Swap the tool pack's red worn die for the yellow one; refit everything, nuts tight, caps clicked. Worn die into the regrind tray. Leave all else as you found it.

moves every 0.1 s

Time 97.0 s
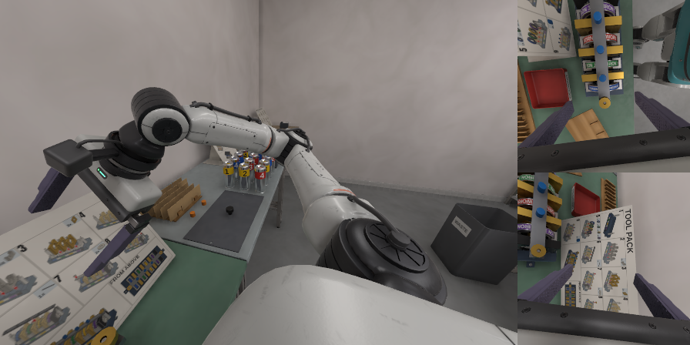C526 R420558302431571487430438535128e519536356 L421576214500600500598500479128e418511139 E434526

R508514475503497483500
R508514475504498483500e464482488
R508514476504498484500
R509513476504498484500
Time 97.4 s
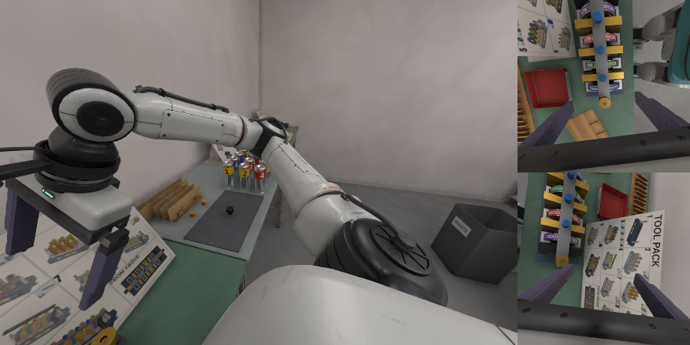C526 R424566290454588489414459529128e503529351 L421576214500600500598500479128e418511139 E434526

R510513476504498484500
R510512476504498483500
R510512476504498483500
R510513475505498483500
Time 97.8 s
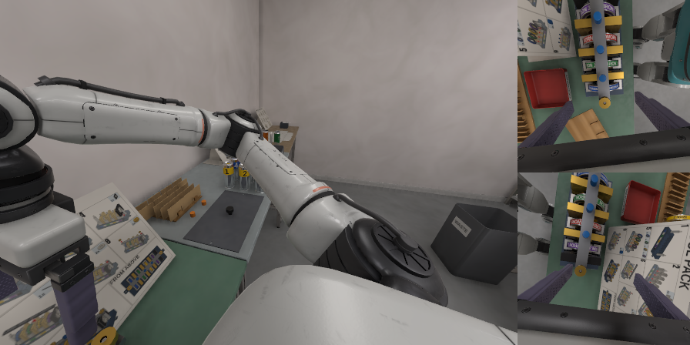C526 R429571279479598494405481524128e487524341 L421576214500600500598500479128e418511139 E434526

R511513475505498484500
R510511477504498485500
R506506487502499491500
R502502496
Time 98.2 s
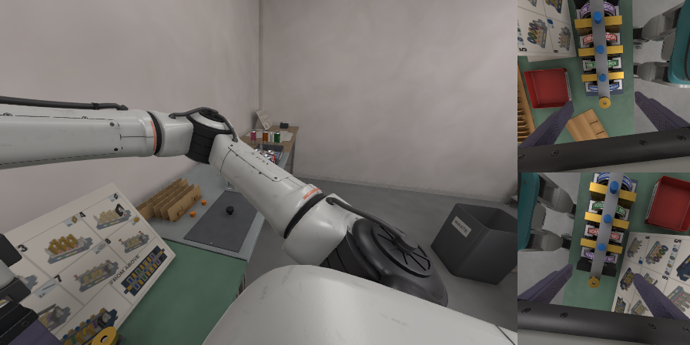C526 R433575270499600500402499521128e476522330 L421576214500600500598500479128e418511139 E434526

hold
hold
R499500500500500500500
hold
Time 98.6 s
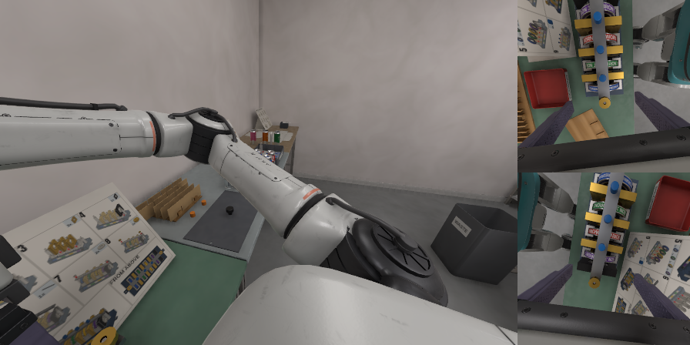C526 R433576270500600500402500521128e476523330 L421576214500600500598500479128e418511139 E434526

R500500500
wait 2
E506502
E526507
E555515
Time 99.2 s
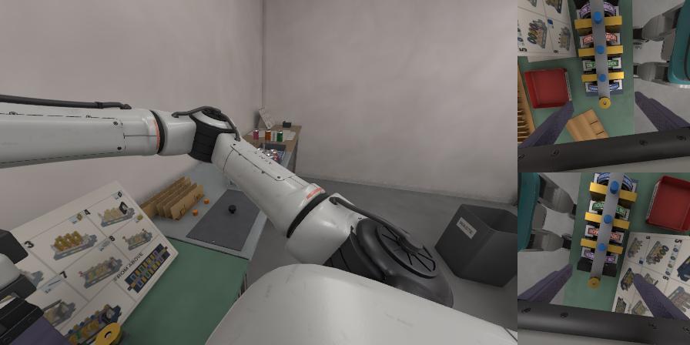C527 R434575272500600500403500524128e479522331 L420575217500600500597500476128e416511142 E436526

E588523
E616531
E637536
E649539
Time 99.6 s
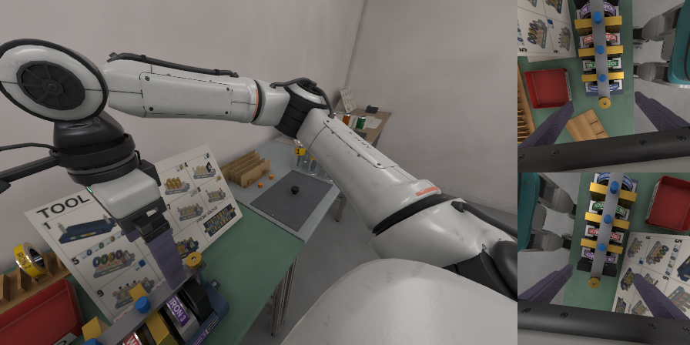C532 R455573294500600500419500558128e519520332 L422573247500600500582500442128e390509179 E457532

E650540
E640537
E621532
E593525
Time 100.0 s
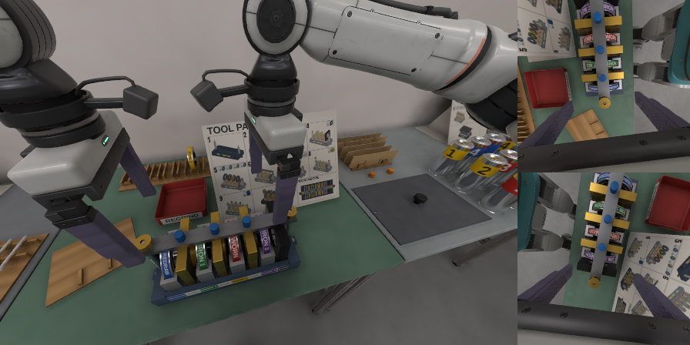C542 R504569309500600500470500595128e578516301 L450569292500600500530500405128e383505256 E494542

E559516
hold
hold
hold
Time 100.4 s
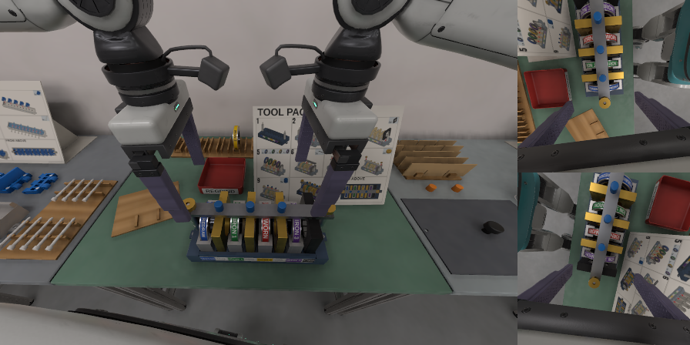C546 R525568306500600500496500600128e594515279 L468568303500600500504500400128e395503287 E510546

hold
hold
hold
R494504498500501500477 L505505500500501500476
R486510496500502500460 L512510499500502500460
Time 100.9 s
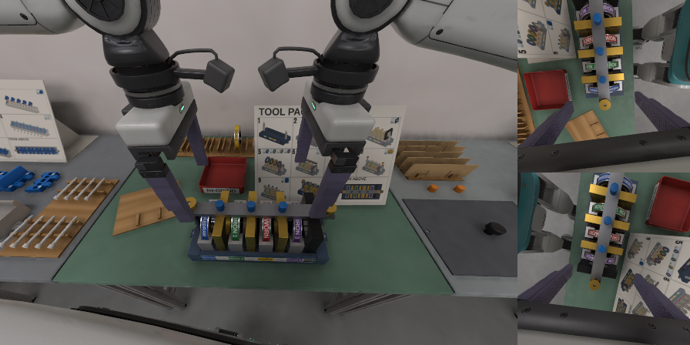C546 R524569305500600500497500600127e594515279 L470569303500600500503500400126e396504288 E510546

R477518494500504500460e484501508 L520519499500504501460
R471524492500505500460 L524526500500505500460
R478526494500503500460 L518527500500503500460e517503513
R488525497500501501460 L508525499500501500461e508503508
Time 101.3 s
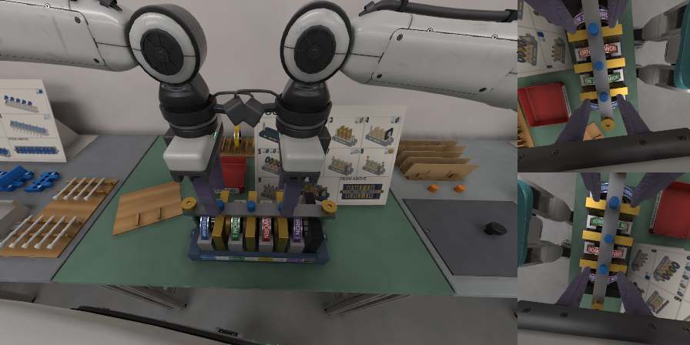C546 R514579302500600500503500600046e587517283 L478580303499600500498500400044e404504294 E510546

R496521499500501501479 L503520499
R499515499 L501514500
R500508500 L500507500
hold
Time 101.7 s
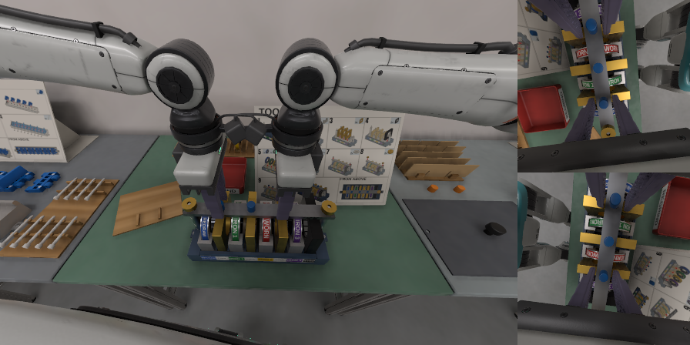C546 R513585302500600500503500600035e587520284 L479585303500600500497500400036e405506296 E510546

hold
R500500500500500500464 L500500500500500500464
hold
hold
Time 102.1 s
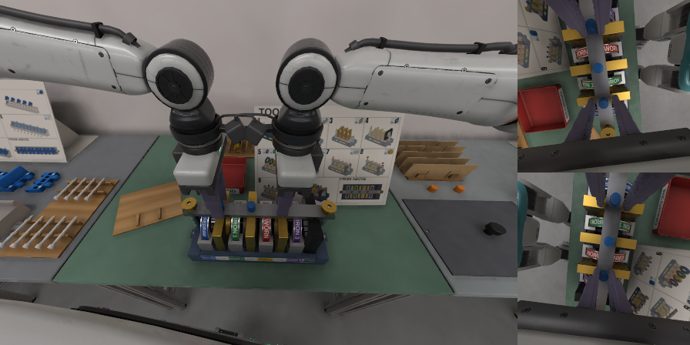C546 R513585302500600500503500600018e587520284 L479585303500600500497500400036e405506296 E510546

hold
hold
hold
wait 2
R500492500 L500492500
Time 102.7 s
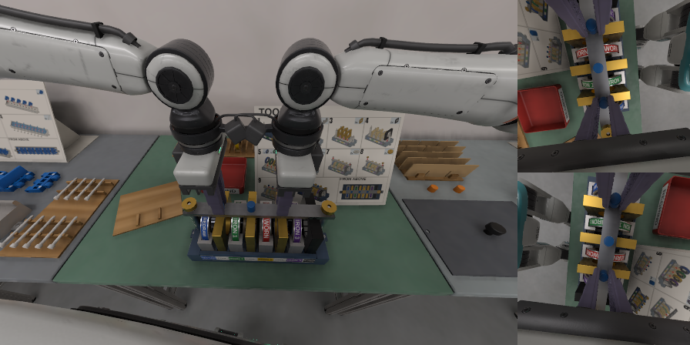C546 R513585302500600500503500600018e587520284 L479585303499600499497499400018e405506296 E510546

R501483500 L499483500
R507473498 L494474500501500499500
R515475496 L485475499
R531485492 L469484498e472502480
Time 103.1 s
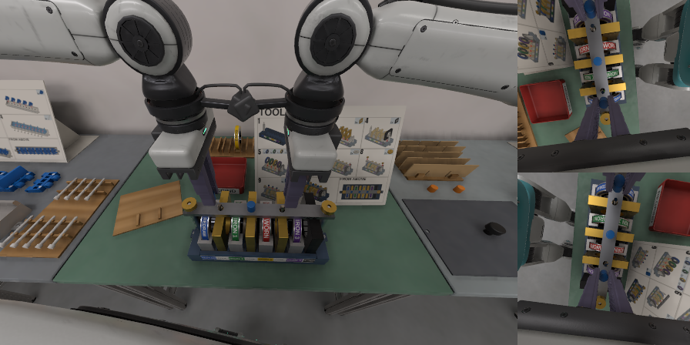C546 R518575301499600500503500600018e589517282 L474575303501600501497501400018e401505292 E510546

R546495489 L455494498e461511474
R552499486 L448499496e457520470
R552500486 L446500496e459524467
R553503486e541507465 L446500497e463527466
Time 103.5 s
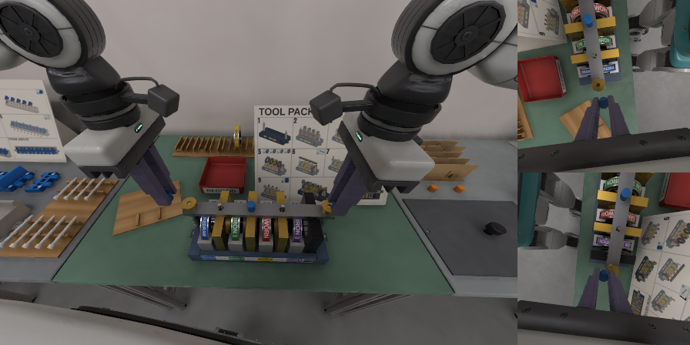C546 R541574295499600500503500600018e609519270 L451574301502600500497500400018e382512278 E510546

R551508487 L446501497e467530464
R540522490 L446503497e472532463
R528538493 L449509497
R514548497 L460525498
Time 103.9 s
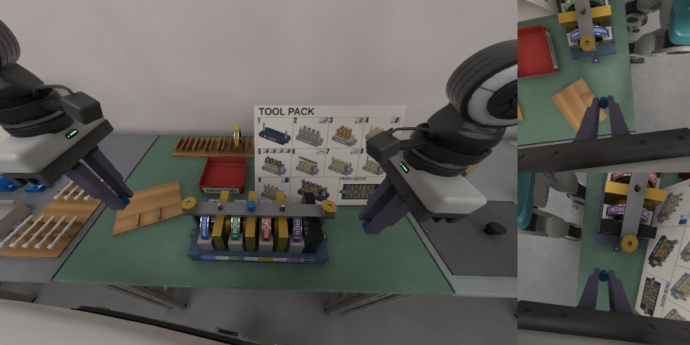C546 R557586291499600500503500600018e623526257 L429577300502600500498500400018e368527261 E510546

R504553500 L474540499
R500555500 L487549500
R500553500e501522501 L496553500
R500545500e501516501 L500553500
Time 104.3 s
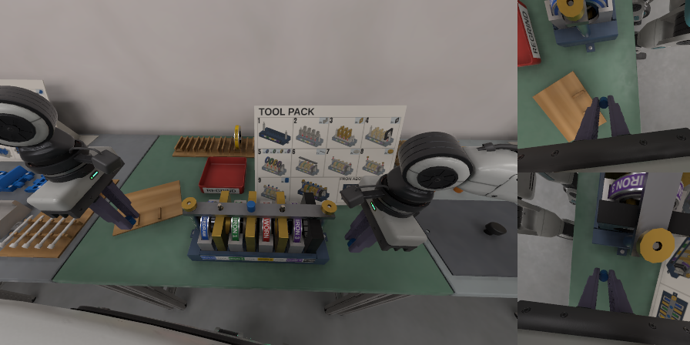C546 R557610291500600499503501600018e624537257 L424599300500600499497499400018e365537254 E510546

R499536500 L500551500
R499525500 L500545500
R500515500 L500535500
R500507500 L500524500
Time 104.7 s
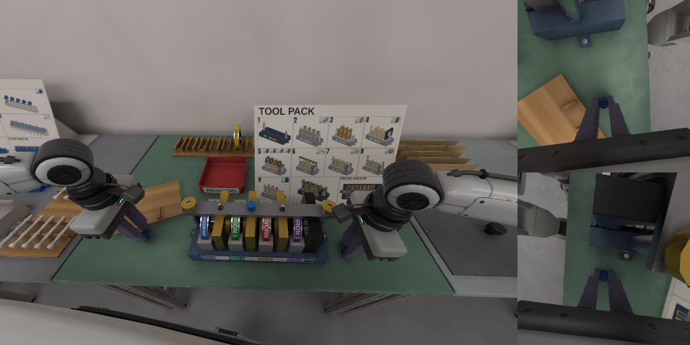C546 R557619291500600500503500600018e623541257 L424617300500600500497500400018e365538254 E510546

R500502500 L500515500
L500507500
hold
hold
R500502500500500500518 L500502500500500500518
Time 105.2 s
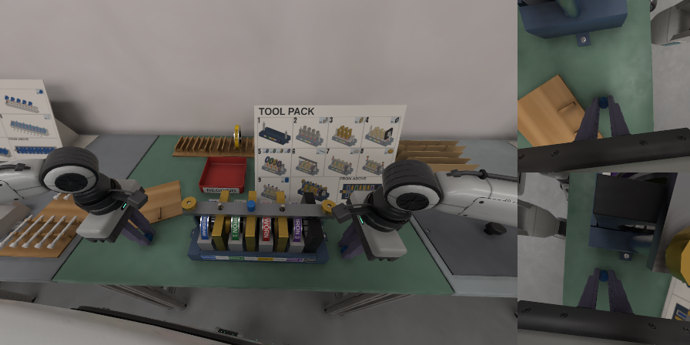C546 R557620291500600500503500600018e623542257 L424620300500600500497500400018e365539255 E510546

hold
hold
hold
hold
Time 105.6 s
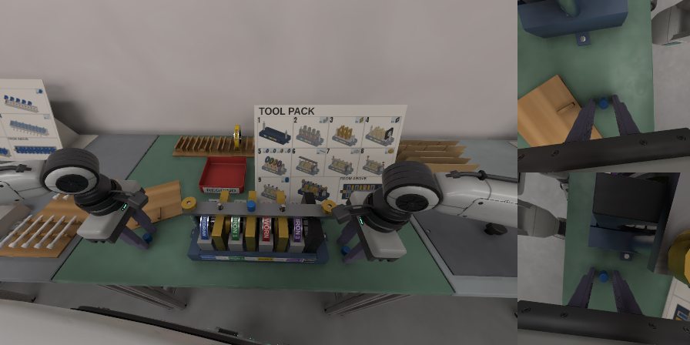C546 R557620291500600500503500600036e623542257 L424620300500600500497500400036e365539255 E510546

hold
L500499500
hold
hold
hold
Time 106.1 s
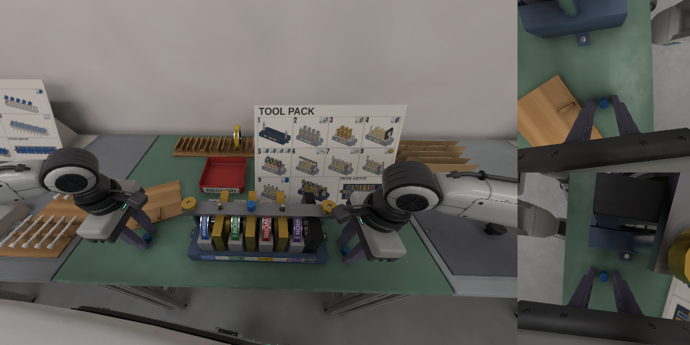C546 R557620291500600500503500600036e623542257 L424620300500600500497500400036e365539254 E510546

R500491500 L500491500
R501482500 L500480500
R500475500500501500500 L500466500
R500474500500503500500 L500454500
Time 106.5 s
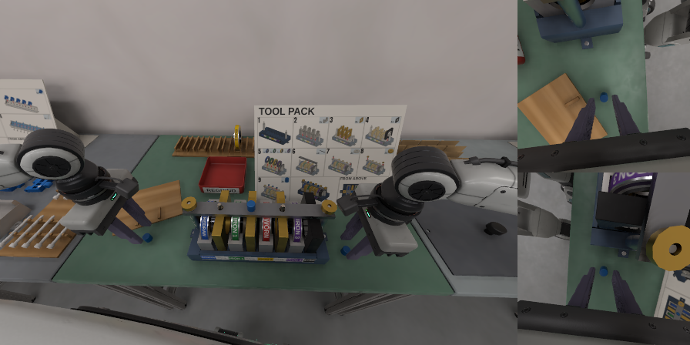C546 R557611291500600500505500600036e624539257 L424608300500600501497501400036e365538253 E510546

R500479500500509500500 L500448500
R500486500500515500500 L500447500
R500489500500518500500 L502448500
R500490500499518500500 L506450501
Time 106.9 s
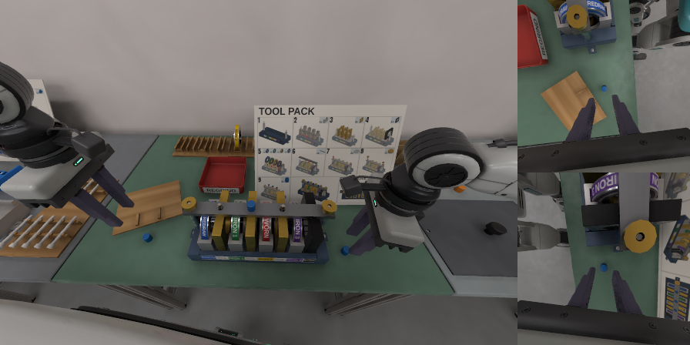C546 R557605291500600500527500596036e624536256 L425585300500600501497501400036e365535255 E510546

R500490500499518500500 L520458501e511472525
R500489500500518500500 L535470502e516466533
R501489500500518500500 L546484502e522466538
R501490500500518500500 L552495502499500500500e528469541
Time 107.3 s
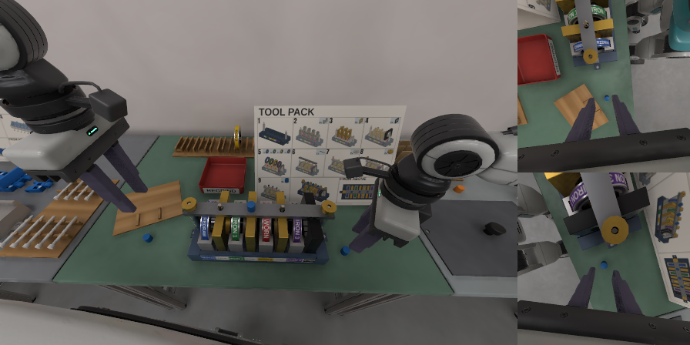C546 R557601291500600500553500585036e624534256 L441575301499600500497500400036e372523268 E510546

R500490501500518500500 L554499502e533470540
R500489500500518500500 L554500502e537472537
R500489500500518500500 L554501502e540475534
R500490500500518500500 L554501502e544479532
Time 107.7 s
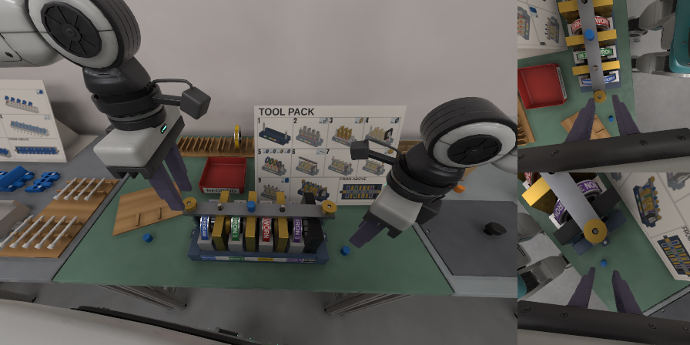C546 R557596291500600501574499567036e624532256 L465574301499600500497500400036e389510285 E510546

R500490500499518500500 L554500503e546483529
R500489500499518501500 L554500503e548485525
R500489500500518501500 L554502503e550488521
R500490500500518500500 L551504502e548493518
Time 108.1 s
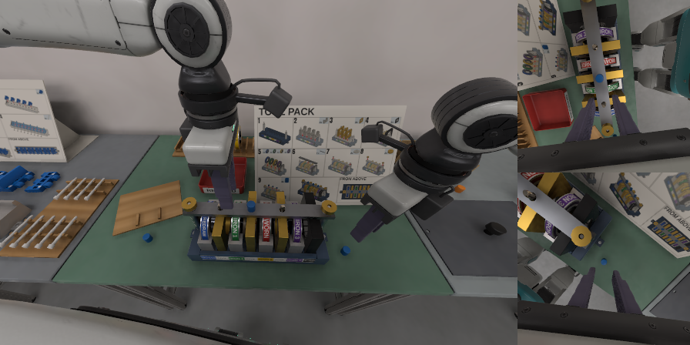C546 R557591291499600500590501543036e624529256 L488575302499600500497499400036e411502297 E510546

R500490500500518500500 L537514502e535501514
R499489500500518500500 L521524502e520507510
R499489500500518500500 L508524501
R500490500500517500500e499492499 L502518501
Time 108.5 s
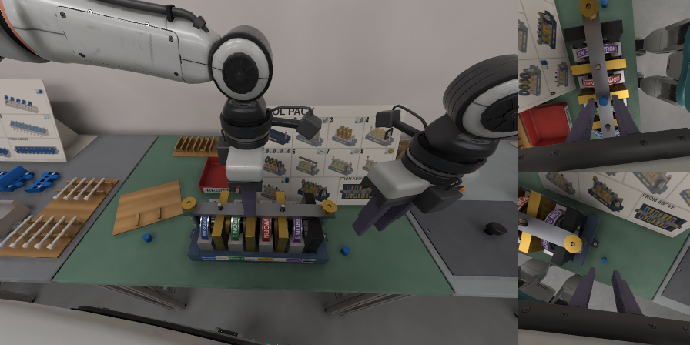C546 R557586291499600500599500517036e623526256 L496584302500600500497500400036e422504302 E510546

R500494500500510500500e499492499 L500510501
Re499496500 L500503500
hold
L500500501500500500464
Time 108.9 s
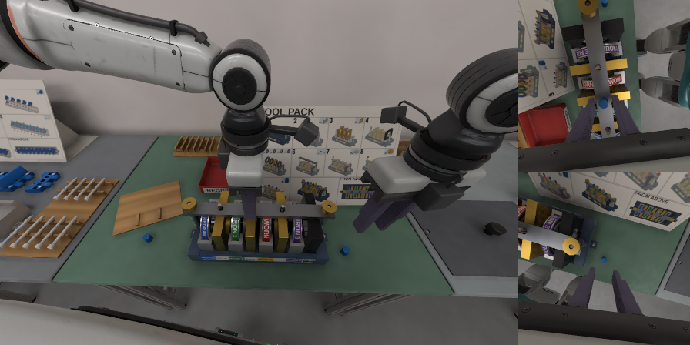C546 R557585291500600500599500511036e623525255 L496585302500600500497500400036e422505302 E510546

hold
L500500500
hold
hold
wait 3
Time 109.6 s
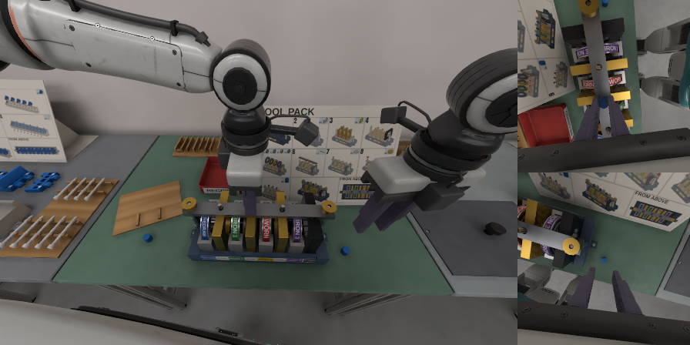C546 R557585291500600500599500511036e623525255 L496585303500600500497500400018e422505302 E510546

R500495500500508500500 L500492500
R500491500500516500500 L500484500
R500489500500518500500 L497474503
R500490501500518500500 L490475507
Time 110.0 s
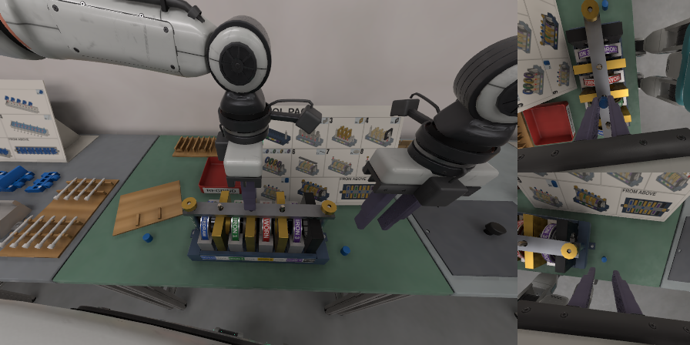C546 R557582291500600501600500492036e623523255 L496579303500600500497500400018e421503301 E510546

R499492502499518500500 L478484517
R498492502499518500500 L466493526e470505491
R497493503500518500500 L460499530e467509490
R497494503500518500503 L460500531e469510490
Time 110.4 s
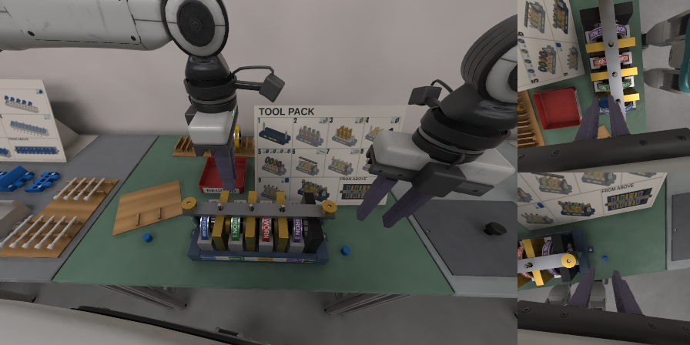C546 R556578292500600500594500465036e622521256 L483574313501600499497499400018e409505297 E510546

R497495504500518500500 L460501532
R496495505500518500504 L460500532
R495496506500518500500 L459500531
R495497506500518500500 L459500531
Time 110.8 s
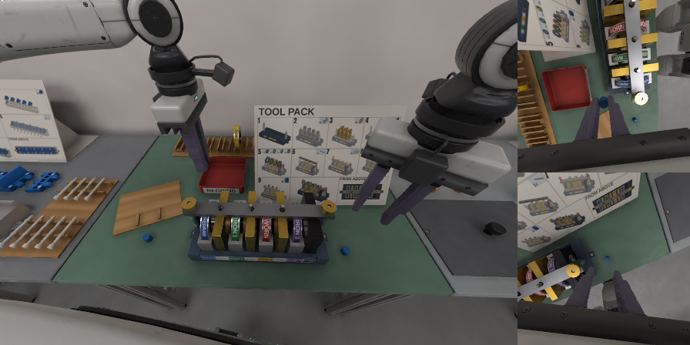C546 R555576294500600500580500440040e620518258 L465574327500600499497499400018e398511293 E510546

R495498506500518500500 L460500532e485508492
R494499507500518500504 L460501532e488504492
R494500508500518500500 L461505531
R493500508500518500500 L464514528
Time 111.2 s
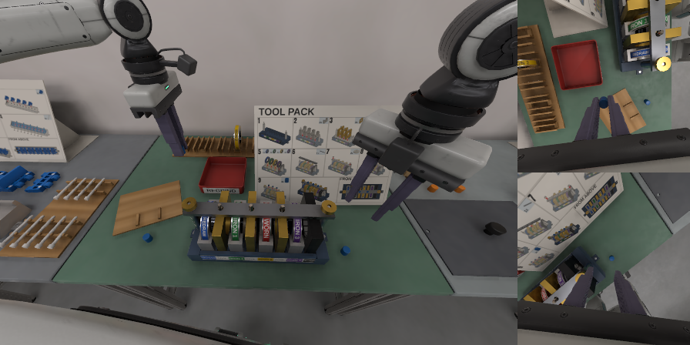C546 R552576297500600500563500422044e617517261 L449575339500600499497499400018e392514290 E510546

R493501509500518500500e494494505 L475529520
R494504508500517500500e494495505 L486542511
R495509506500513500500 L495549504
R497513504501508500503 L499551501
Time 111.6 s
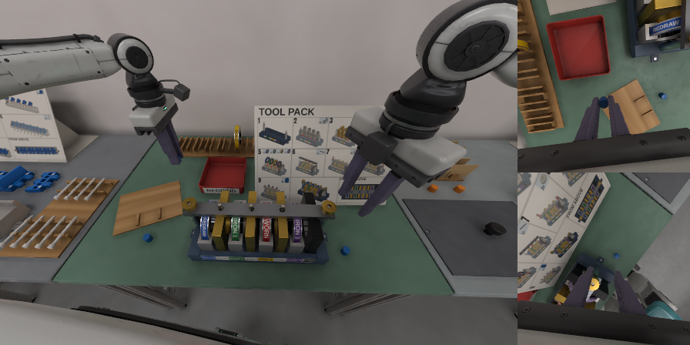C546 R549578301500600500539500408044e614515263 L439592347500600499497499400018e390522291 E510546

R499509502501504500500 L500551500e499516503
L500549500e501515504
R500500500 L501541500e502513504
L501533500
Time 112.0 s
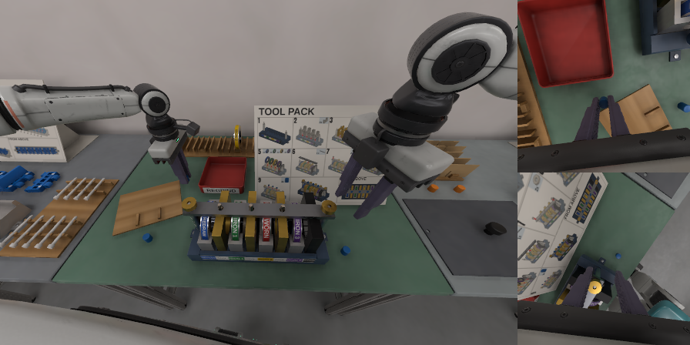C546 R549580301500600500535500406047e614516264 L439613347500600499497499400018e390528293 E510546

L500522500
L500514500
L500506500
hold
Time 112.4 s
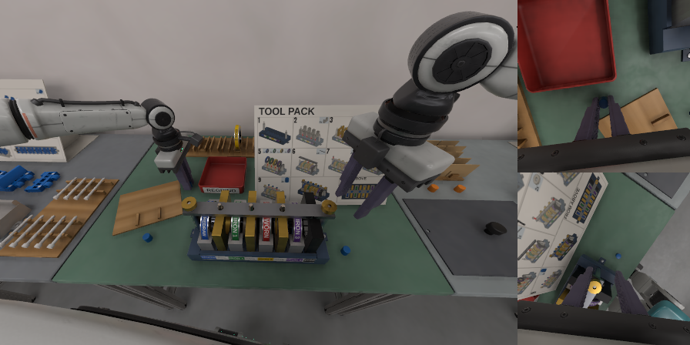C546 R549580301500600500536500407047e614516264 L439620347500600500497500400018e391531294 E510546

hold
L500501500500500500518
hold
hold
hold
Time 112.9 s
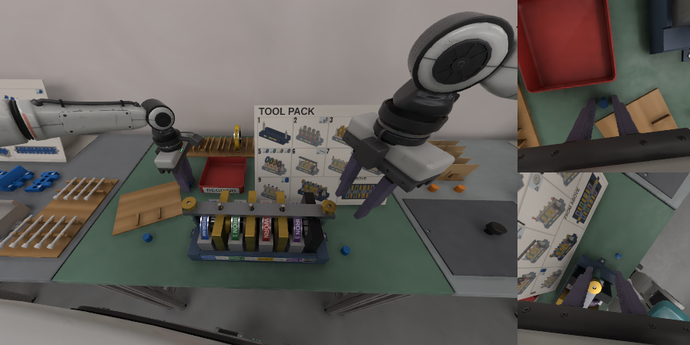C546 R549580301500600500536500407047e614516264 L439620347500600500497500400036e391531294 E510546

hold
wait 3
L500491500
L500481500500501500500
L500469500500503500500
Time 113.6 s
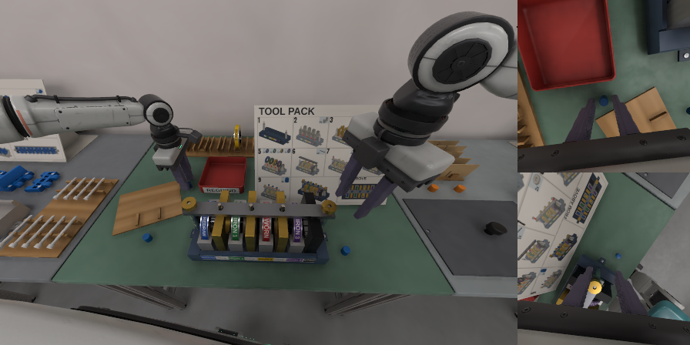C546 R549580301500600500536500407047e614516264 L439617347500600500497500400036e390530293 E510546

L500459500500506500500
L500455499500512500500e498483495
L500456500500516500500e500482496
L500457500499518500500
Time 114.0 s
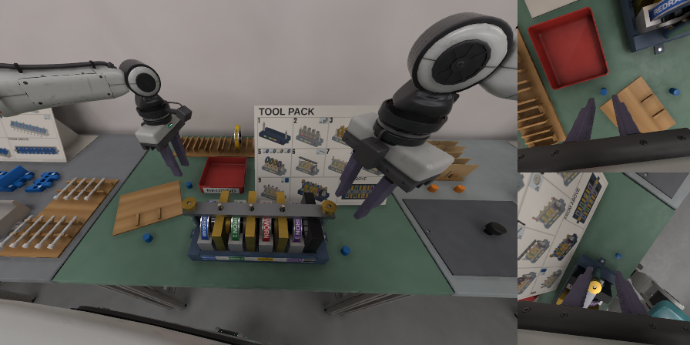C546 R549580301500600500536500407047e614516264 L439597347500600501480501402036e389523291 E510546

L501458499499518500500
L502462496500518500500
L504467491500517500503
L508475484500517501500
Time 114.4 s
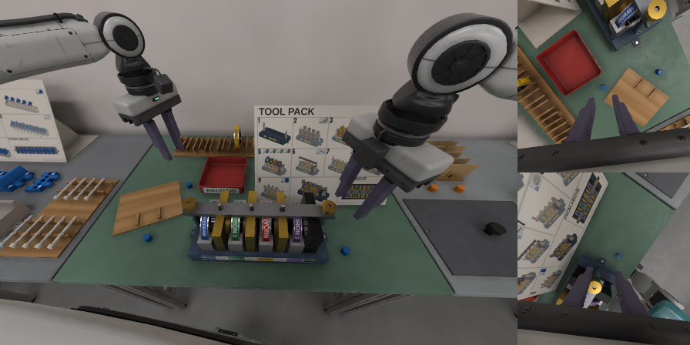C546 R549580301500600500536500407047e614516264 L440580345500600500454500411036e389519289 E510546

L512483477500518500504e498491495
L516492469499518500500
L519497464499517500500
L520500462499517500500
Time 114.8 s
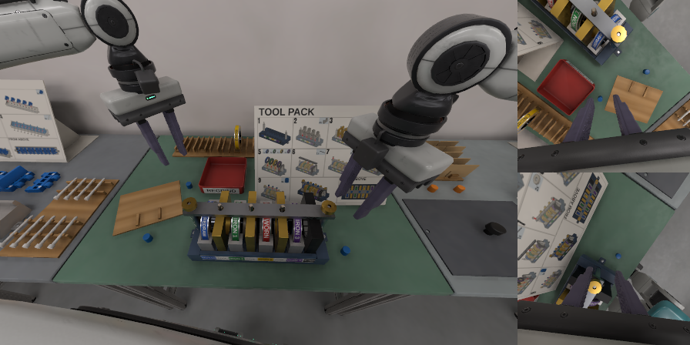C546 R549580301500600500536500407047e614516264 L447576332500600500432500427040e387516287 E510546

R498500500 L520500462500518500504
R490500500 L520500461500518500500
R482500500 L520501461499518500500e501494499
R478500501 L520502462499518499500
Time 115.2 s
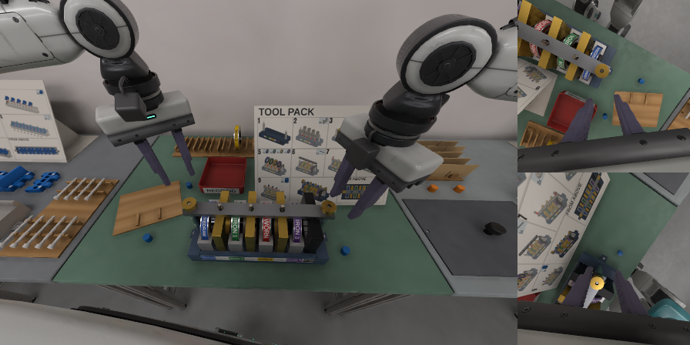C546 R545580301500600500535500407047e611516266 L456576315499600501414500449044e387515286 E510546

R479500501 L519503464499516499500
R487500500 L514509475499511500500
R495500500500500501500 L507514487499506500503
L503510496
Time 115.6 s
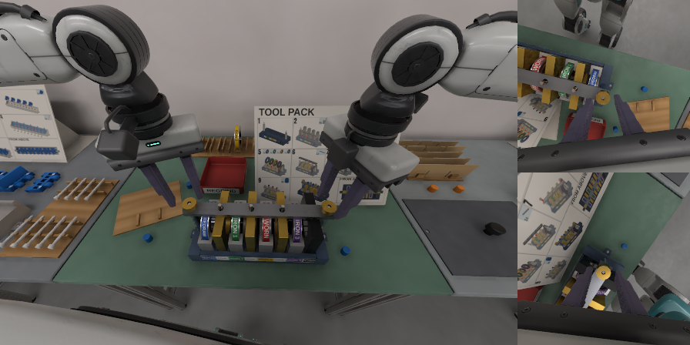C546 R539580301500600500536500407047e607515270 L462580304500600501406500465044e388515287 E510546

hold
hold
hold
hold
hold
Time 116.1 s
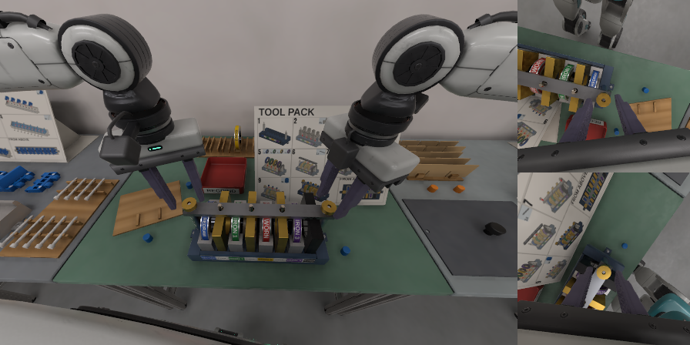C546 R539580301499600500536500407047e607515270 L462580304500600500406500465047e388516288 E510546

R501505500 L500505500
R501510500 L500510500
R500512500 L500511500
R500510500 L500510500
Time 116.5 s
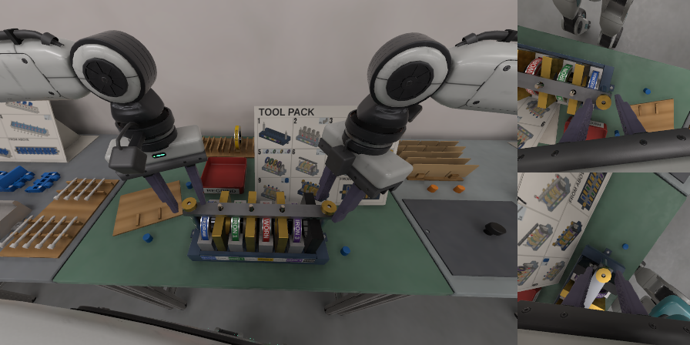C546 R539584301500600500535500407047e608517270 L462584304500600500406500465047e388517288 E510546

R500506500 L500507500
hold
hold
R500500500500500500460 L500499500500500500460
R500500500500500500460 L500499500500500500460
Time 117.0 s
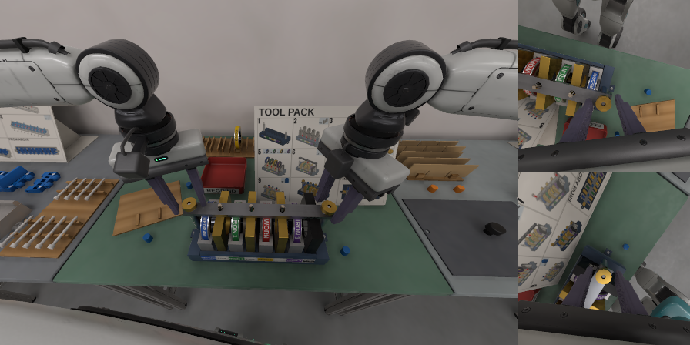C546 R539585301500600500536500407047e608517270 L462585304500600500406500465047e388518288 E510546

R500500500500500500460 L500500500500500500460
hold
hold
R500500500500500500470 L500500500500500500470
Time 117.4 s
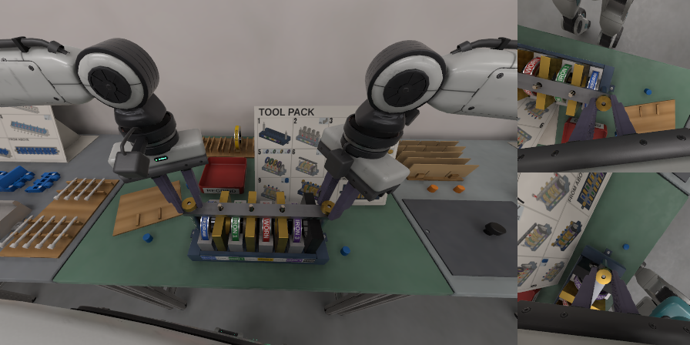C546 R539585301500600500535500407029e608517270 L462585304500600500406500465029e388518288 E510546

hold
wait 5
R500500500500481500500 L500500500500488500500e500496498
R500500500500462500500e500504501 L500500500500474500500
R500500500500452500500 L500500500500460500500
